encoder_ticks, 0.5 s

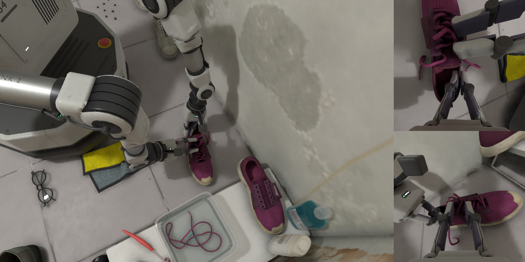R joints 92 -11 99 151 -69 24, 578 -53 107, 67 59 -46, 43 -80 -41, 24. L joints 97 -19 77 61 -29 -97, 541 7 66, -7 -39 -92, -85 -46 25, 3. Torso joints 30. Camera 648 -360 947, -8 40 -91, 95 32 5
3092,1925,3175,3765,1259,2318,24,3148,1828,2924,2740,1720,946,3,30

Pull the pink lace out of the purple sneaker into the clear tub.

3083,1919,3152,3770,1272,2324,24,3144,1829,2923,2744,1719,940,0,30
